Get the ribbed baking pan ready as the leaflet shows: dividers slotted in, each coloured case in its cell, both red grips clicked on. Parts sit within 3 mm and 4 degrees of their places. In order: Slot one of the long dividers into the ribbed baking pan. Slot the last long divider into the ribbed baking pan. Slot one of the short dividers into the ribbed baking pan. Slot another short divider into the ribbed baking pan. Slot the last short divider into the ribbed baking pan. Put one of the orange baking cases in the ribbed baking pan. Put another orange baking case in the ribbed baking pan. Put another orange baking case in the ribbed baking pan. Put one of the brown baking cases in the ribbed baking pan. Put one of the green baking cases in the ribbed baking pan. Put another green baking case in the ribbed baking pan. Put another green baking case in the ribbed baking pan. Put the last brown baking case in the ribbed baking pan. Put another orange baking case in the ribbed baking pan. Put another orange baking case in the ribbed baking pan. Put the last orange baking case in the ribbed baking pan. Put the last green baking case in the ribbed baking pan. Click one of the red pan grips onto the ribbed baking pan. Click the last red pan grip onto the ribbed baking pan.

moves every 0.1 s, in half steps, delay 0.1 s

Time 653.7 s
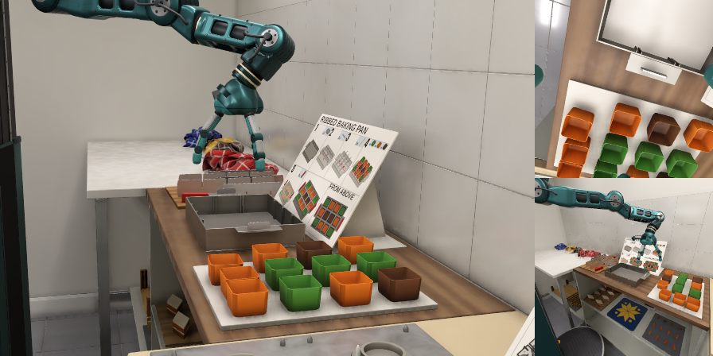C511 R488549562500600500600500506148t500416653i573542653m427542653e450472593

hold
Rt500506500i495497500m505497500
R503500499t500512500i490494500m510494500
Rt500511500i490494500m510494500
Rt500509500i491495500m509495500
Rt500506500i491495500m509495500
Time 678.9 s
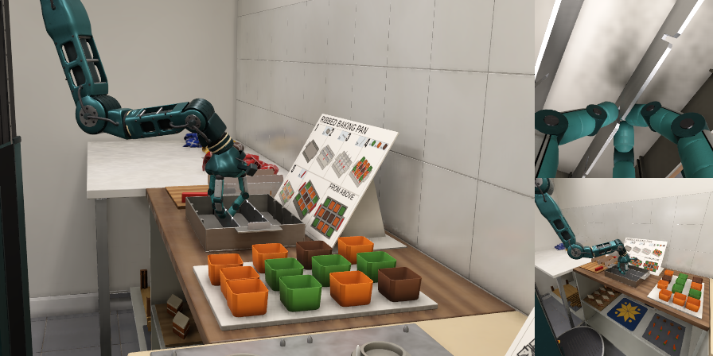C511 R477590609497600500403497475012t500483652i511506651m488507651e399535625

Rt500500501i504502501m497502501
R502494501t500502501
R501468503500498500500
R501442513500494500500
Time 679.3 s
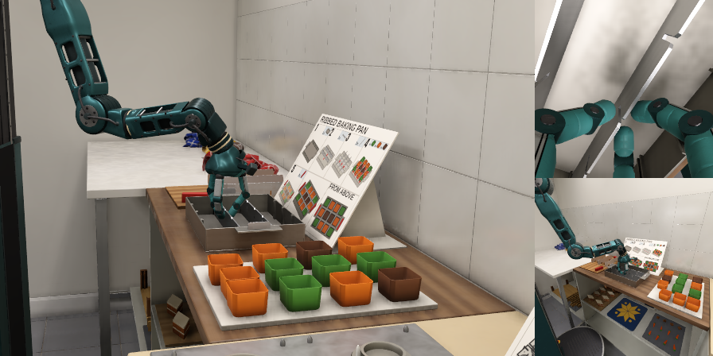C511 R477588609497600500403497475017t500483653i514508652m485508652e400535625

R501434555496480498500
R502442598493464497500
R502464629491452496500
R504482640492446494500
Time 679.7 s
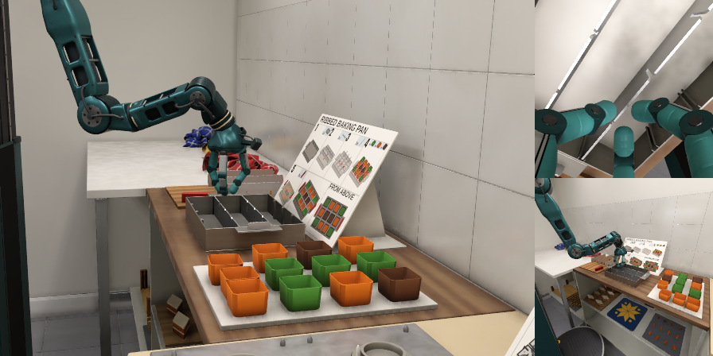C511 R478576626500600495411497454017t500483653i515508652m485508652e399535630

R502496644492444492500
R503500642492444492500
R501502642495446491500
R504502640496446490500
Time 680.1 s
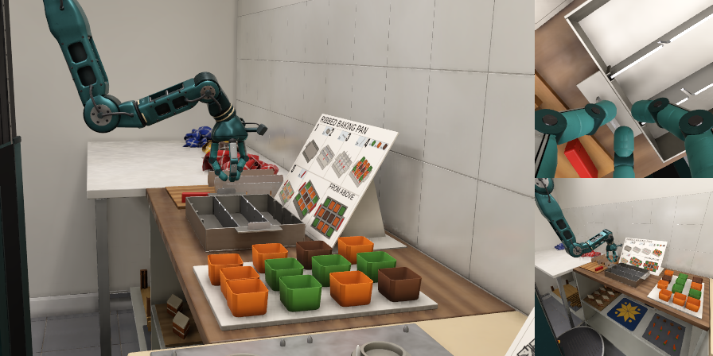C511 R479576655508599490436497423017t500483653i515508652m485508652e400535637

R503500642496444490500
R503500642498444490500
R503500642498446488500
R504500640500446489500
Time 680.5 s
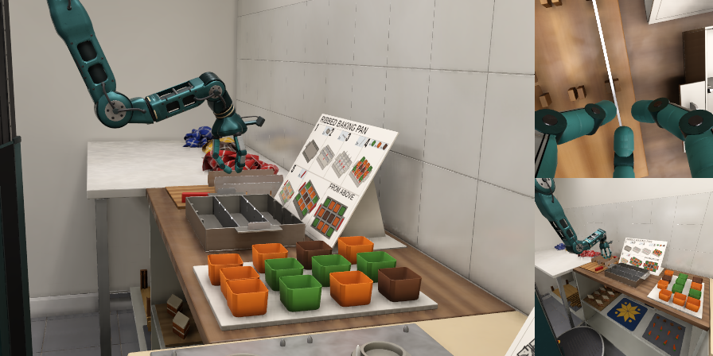C511 R480576685519598492470498405017t500483653i515508652m485508652e405532646

R503500638500446489500
R503500638503444488500
R504502636505446489500
R505504628505450489500
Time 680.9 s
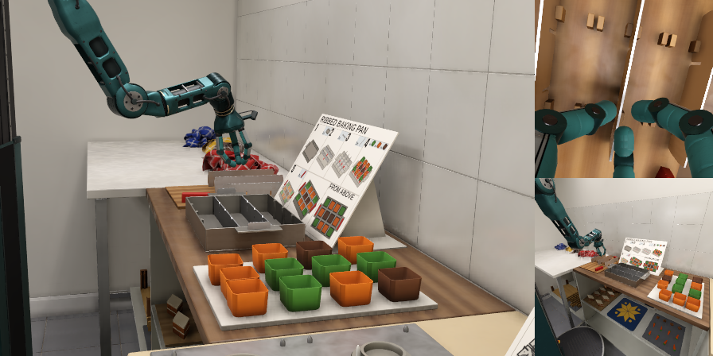C511 R481576714528596501509499400017t500483653i515508652m485508652e412526658

R505504602503460493500
R503504571502472494500
R502502536503486497500
R501502509503494499500
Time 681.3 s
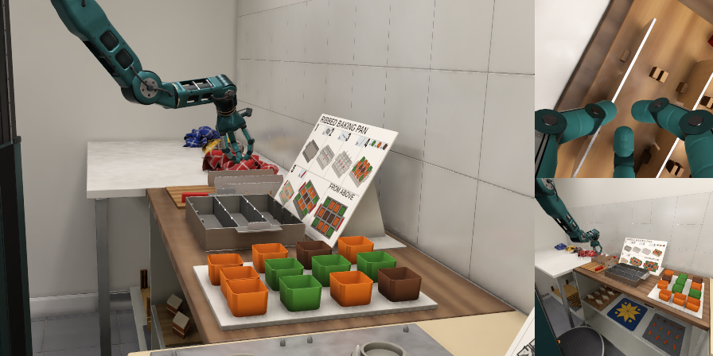C511 R481577731531595509530499405017t500483653i515508652m485508652e417519667

hold
hold
hold
hold
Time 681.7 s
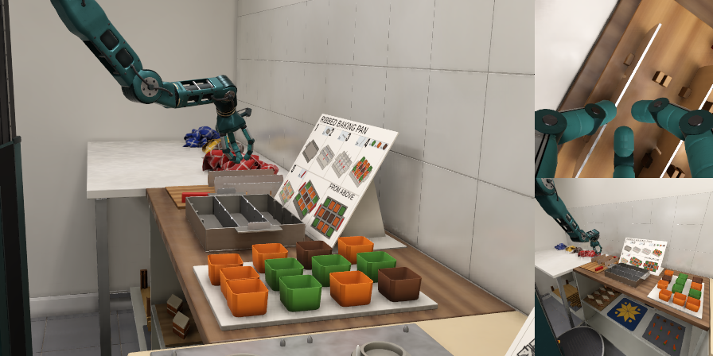C511 R482577730531595510531500405017t500483653i515508652m485508652e417519667

R500526500
R500550500500502500500
R500558500
R500546500
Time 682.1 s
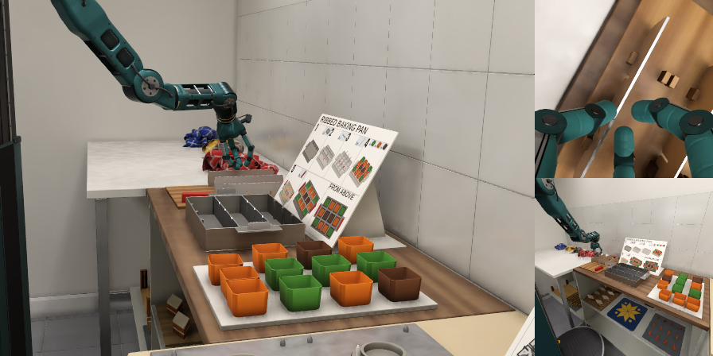C511 R482585730531595509530500404017t500483653i515508652m485508652e418518668

R500526500
R500508500
hold
hold
Rt500505500i496498500m503498500
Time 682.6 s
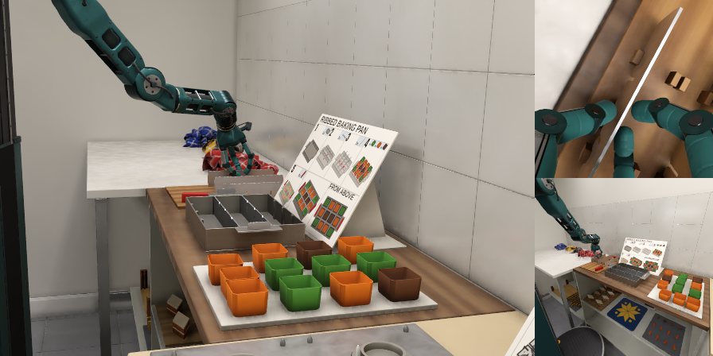C511 R482588730531594510530500404017t500483653i515508652m485508652e419518668

hold
Rt500505500i496498500m504498500
Rt500505500i496498500m504498500
Rt500501500i496498500m504498500
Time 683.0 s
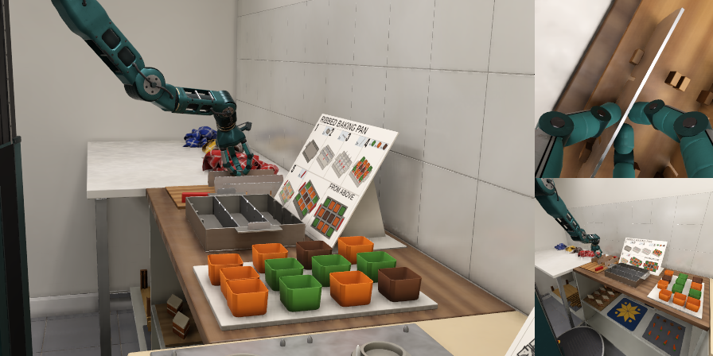C511 R482588730531595510530500404008t500489653i511506653m489506652e419518668

Ri495497500m504498500
Ri495497500m499500500
Rt500503499i499499499m501500500
Rt500520489i479488484m521488485
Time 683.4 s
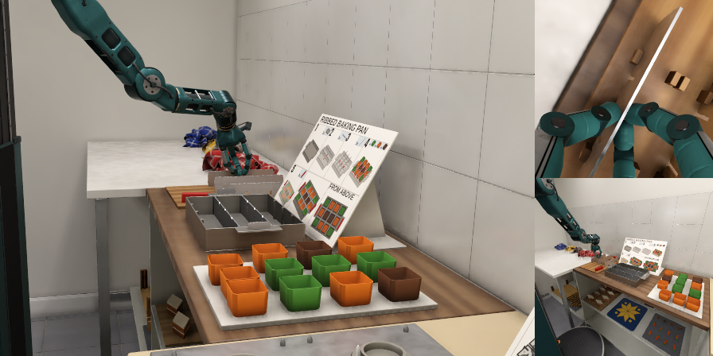C511 R482588730531595510530500404005t500488653i508504653m490506653e419518668

Rt500535474i463478460m538478462
Rt500543460i456475441m543475443
Ri457475443
R501484498t500542462m542476445
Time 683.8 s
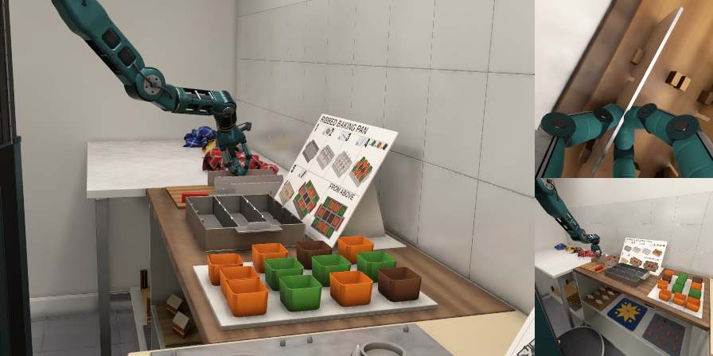C511 R482588730531595509530500404000t500490652i505503651m495503650e419518668

R500456500
R500432496
R499418487
R501426457
